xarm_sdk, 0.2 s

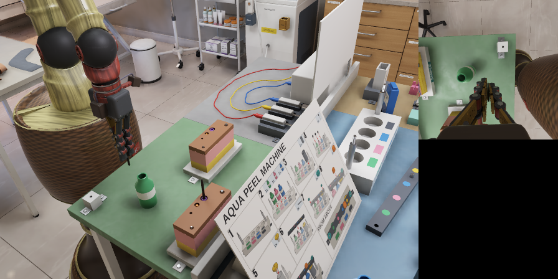R 315 -240 1021, -1 -1 -100, -94 35 1, 4. Base. Camera 743 -864 1569, -24 77 -60, 97 24 -7
arm.set_servo_cartesian([315.0, -240.2, 1021.0, 179.5, -0.7, -110.3])
arm.set_gripper_position(28)
base.move(0.0, 0.0, 0.0)

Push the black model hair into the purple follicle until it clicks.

arm.set_servo_cartesian([358.0, -208.9, 1038.5, 179.8, 0.2, -110.4])
arm.set_gripper_position(3)
base.move(0.0, -0.1, 0.0)
